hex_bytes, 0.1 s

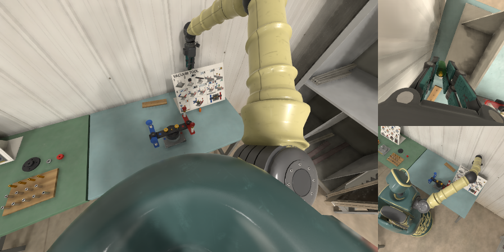R 7 555 924, -1 100 4, 39 4 -92, 20. Base. Head -33 57. Camera 809, 0 84 55, 100 0 0

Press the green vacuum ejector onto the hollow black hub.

7568766EE800800800FFB800800800800800
